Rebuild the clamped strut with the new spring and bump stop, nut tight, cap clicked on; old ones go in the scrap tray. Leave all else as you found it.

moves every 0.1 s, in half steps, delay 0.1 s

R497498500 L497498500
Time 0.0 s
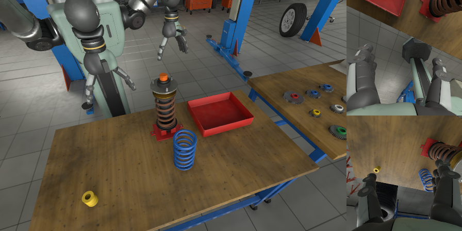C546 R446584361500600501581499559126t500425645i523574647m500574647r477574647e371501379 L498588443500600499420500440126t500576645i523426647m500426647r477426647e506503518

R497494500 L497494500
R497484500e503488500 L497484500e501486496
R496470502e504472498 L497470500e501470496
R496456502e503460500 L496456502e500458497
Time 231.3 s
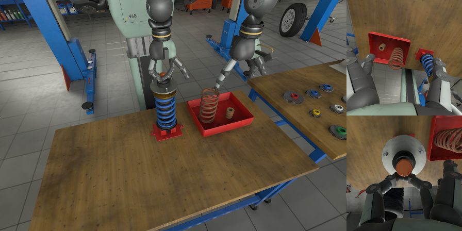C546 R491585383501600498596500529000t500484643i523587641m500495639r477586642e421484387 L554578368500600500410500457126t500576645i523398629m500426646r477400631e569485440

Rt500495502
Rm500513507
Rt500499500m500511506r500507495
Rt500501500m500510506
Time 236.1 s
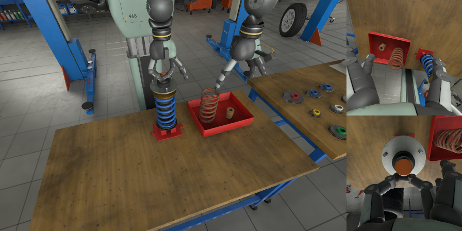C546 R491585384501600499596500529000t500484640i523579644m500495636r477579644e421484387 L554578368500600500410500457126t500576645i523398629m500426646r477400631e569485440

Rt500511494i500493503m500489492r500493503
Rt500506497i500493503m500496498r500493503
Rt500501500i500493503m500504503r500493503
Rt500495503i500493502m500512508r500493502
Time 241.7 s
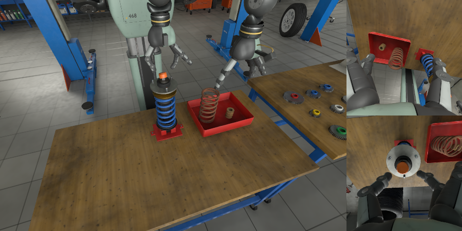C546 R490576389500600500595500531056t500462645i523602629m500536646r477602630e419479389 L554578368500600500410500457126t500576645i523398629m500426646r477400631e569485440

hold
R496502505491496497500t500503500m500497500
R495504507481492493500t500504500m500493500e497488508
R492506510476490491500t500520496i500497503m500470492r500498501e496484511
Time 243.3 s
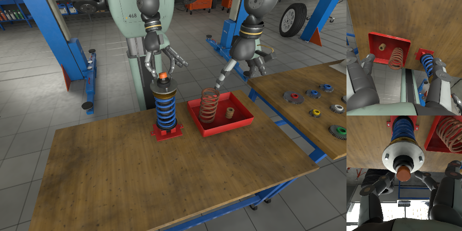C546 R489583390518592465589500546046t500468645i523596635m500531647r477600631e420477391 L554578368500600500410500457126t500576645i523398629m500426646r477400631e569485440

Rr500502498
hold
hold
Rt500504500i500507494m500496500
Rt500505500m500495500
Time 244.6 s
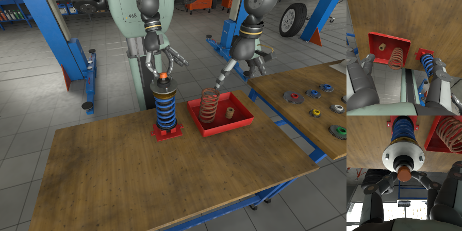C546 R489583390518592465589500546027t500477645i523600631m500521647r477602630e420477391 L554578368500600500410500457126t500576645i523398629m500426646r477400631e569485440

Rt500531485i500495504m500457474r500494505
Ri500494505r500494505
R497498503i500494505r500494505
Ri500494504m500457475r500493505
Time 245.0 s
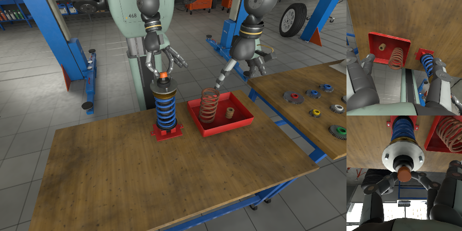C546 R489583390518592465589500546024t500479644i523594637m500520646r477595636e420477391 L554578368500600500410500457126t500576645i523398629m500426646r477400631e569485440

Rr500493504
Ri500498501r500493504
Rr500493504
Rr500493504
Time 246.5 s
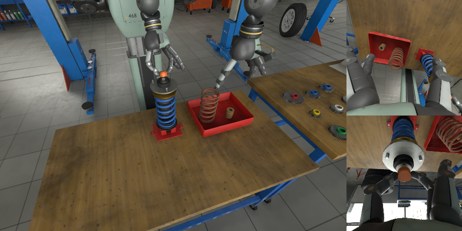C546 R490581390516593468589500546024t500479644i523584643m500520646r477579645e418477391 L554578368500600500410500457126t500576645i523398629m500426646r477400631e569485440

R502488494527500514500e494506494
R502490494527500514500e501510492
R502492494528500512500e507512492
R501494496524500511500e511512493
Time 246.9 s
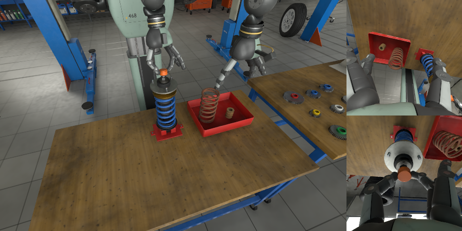C546 R490579389507599487589500546024t500479644i523584643m500520646r477579645e418478390 L554578368500600500410500457126t500576645i523398629m500426646r477400631e569485440

R501496496520502509500
R501498498514502507500
hold
hold
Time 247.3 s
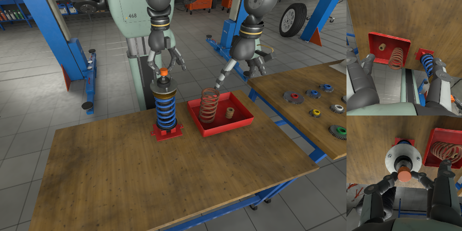C546 R491579388500600500589500545024t500479644i523584643m500520646r477579645e420480389 L554578368500600500410500457126t500576645i523398629m500426646r477400631e569485440

hold
R493502502t500539476m500446457r500499500
R491504501501500498500t500542472m500443450
R494508500501500496500t500543472m500443449r500499500
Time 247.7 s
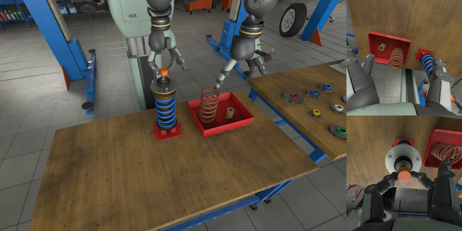C546 R490579388500600500589500545024t500479644i523584643m500520646r477579645e419480389 L554578368500600500410500457126t500576645i523398629m500426646r477400631e569485440

R496510501501500496500t500542472m500442449
R497510503m500442448
R499510504
R499510502
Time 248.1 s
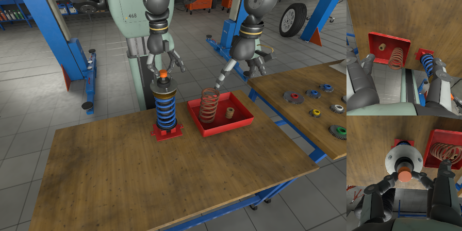C546 R490581388502600501589497545023t500480643i523584643m500521646r477578645e418481388 L554578368500600500410500457126t500576645i523398629m500426646r477400631e569485440

R497508501
R497504501
hold
hold
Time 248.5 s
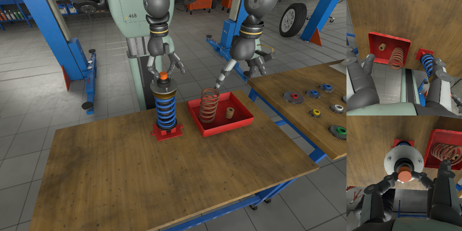C546 R490583388502600501589497545023t500480643i523584643m500521646r477578645e418482387 L554578368500600500410500457126t500576645i523398629m500426646r477400631e569485440

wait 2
R497504501
R497510501
R497512501
R497512501
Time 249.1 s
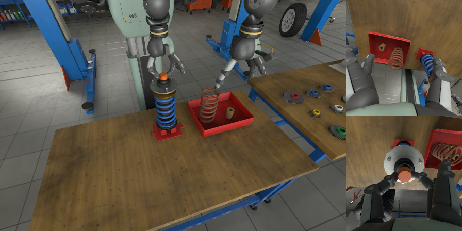C546 R490584388502600501589497545023t500480643i523584643m500521646r477578645e418483387 L554578368500600500410500457126t500576645i523398629m500426646r477400631e569485440

R497516503
R497518503
R497518501502498501500
hold
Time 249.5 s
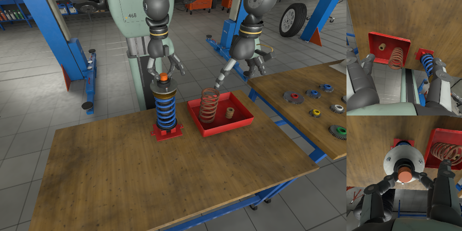C546 R490585388503600501589497545023t500481643i523584643m500521645r477578645e418484386 L554578368500600500410500457126t500576645i523398629m500426646r477400631e569485440

hold
Rm500441450
R499514504
R499510504
R499504504
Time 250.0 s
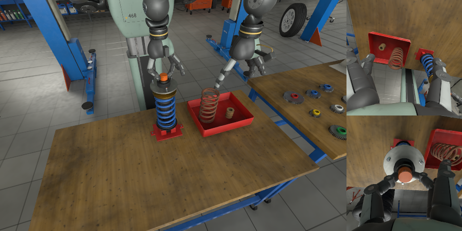C546 R490585388503600501589497546023t500481642i523584643m500521645r477578645e418484386 L554578368500600500410500457126t500576645i523398629m500426646r477400631e569485440

R499498504
R499494504
R499494504
R499494504
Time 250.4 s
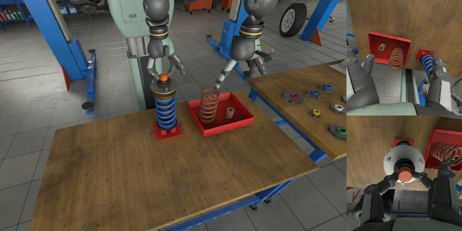C546 R490585388503600502589497546023t500481643i523584643m500521645r477578645e418484386 L554578368500600500410500457126t500576645i523398629m500426646r477400631e569485440

hold
hold
R499494504t500523489i500502499m500463481
Rt500501500i500501500m500499500
R499494504t500499500m500500501
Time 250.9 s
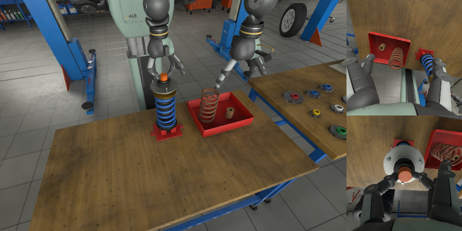C546 R490585388503600502589497546025t500479643i523585643m500522646r477578645e418484386 L554578368500600500410500457126t500576645i523398629m500426646r477400631e569485440

Rm500501500
Rt500501499i500499500
Rt500501499i500501500m500500499r500502499
Rt500496500i500503498m500504500r500506497
R497494501t500490501i500511493m500510500r500515492
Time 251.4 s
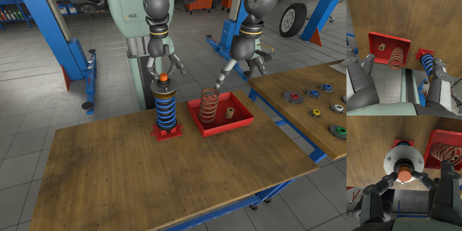C546 R490584388503600502589497546030t500476644i523585643m500524646r477579644e418483386 L554578368500600500410500457126t500576645i523398629m500426646r477400631e569485440

R497484501t500484501i500512492m500512500r500517490
R497470501t500485501i500512490m500512500r500515490
R492450499t500486500i500509493m500511500r500510492e491472518
R481436493499500502500t500488500i500507494m500512500r500507495
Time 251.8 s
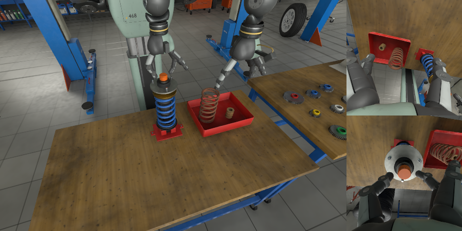C546 R490581388502600502589497546053t500464645i523596635m500535646r477595635e417482387 L554578368500600500410500457126t500576645i523398629m500426646r477400631e569485440

R458446476t500488500i500507494m500512500
R430468458499502502500t500488500i500504496m500512500
R409498446499502504500t500487500m500512500r500501499
R397518438t500487500m500511500r500501499e427508495
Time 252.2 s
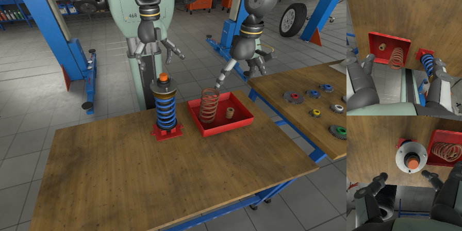C546 R479570381501600501589499545084t500449645i523602630m500551646r477602630e404476390 L555578368500600500410500457126t500576645i523398629m500426646r477400631e569485440

R395532437t500487500m500511500e425516495
R397536438t500488500m500511500e426524493
R397538438t500488500m500511500e430530494
R398538440t500490501m500511500e436530496
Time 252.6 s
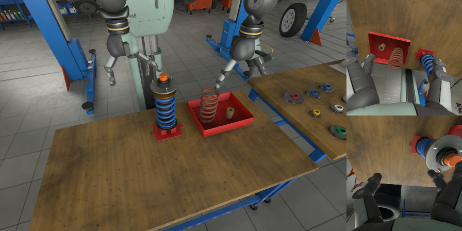C546 R457577367500600501589499545113t500434645i523603629m500565647r477602629e387481389 L554578368500600500410500457126t500576645i523398629m500426646r477400631e569485440

R400538441t500492500e438538495
R403538440e439548493
R409536446
R421530453
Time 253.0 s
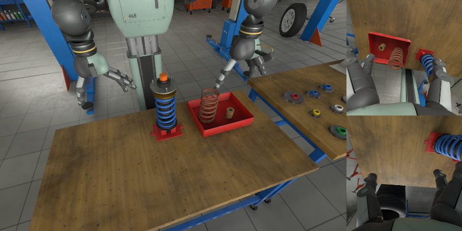C546 R438585355500600501589499545126t500425645i523603629m500574647r477602629e376488389 L554578368500600500410500457126t500576645i523398629m500426646r477400631e569485440

R444520467
R468510482
R487502493
hold
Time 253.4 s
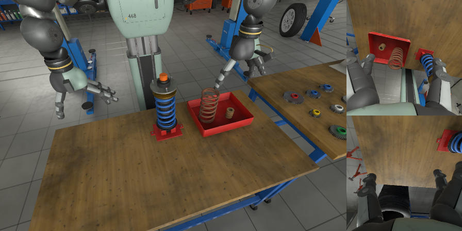C546 R425591346500600500589499545126t500424645i523603629m500574647r477602629e369493389 L554578368500600500410500457126t500576645i523398629m500426646r477400631e569485440

hold
hold
hold
hold
hold
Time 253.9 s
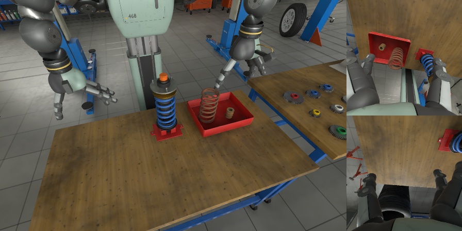C546 R425591346500600500589500545126t500424645i523603629m500574647r477602629e369493389 L554578368500600500410500457126t500576645i523398629m500426646r477400631e569485440

R503498503
hold
hold
hold
hold
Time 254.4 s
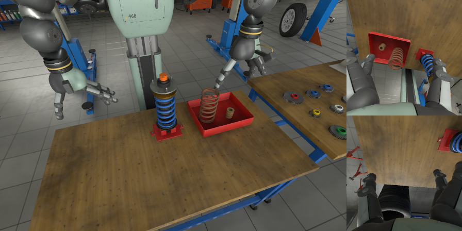C546 R425590346500600500589500545126t500424645i523603629m500574647r477602629e369493389 L554578368500600500410500457126t500576645i523398629m500426646r477400631e569485440

hold
hold
hold
hold
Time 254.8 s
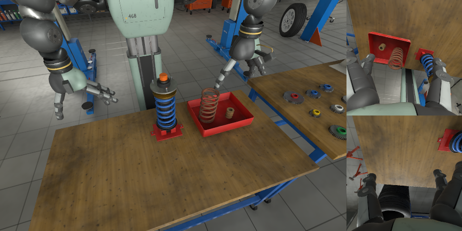C546 R425591346500600500589500545126t500424645i523603629m500574647r477602629e369493389 L554578368500600500410500457126t500576645i523398629m500426646r477400631e569485440

hold
hold
hold
hold
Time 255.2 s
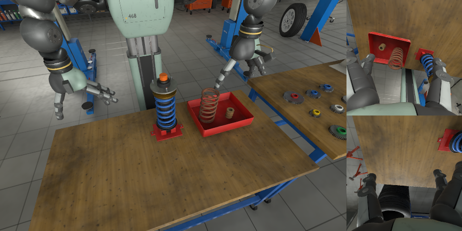C546 R425591346500600500589500545126t500424645i523603629m500574647r477602629e369493389 L554578368500600500410500457126t500576645i523398629m500426646r477400631e569485440

done
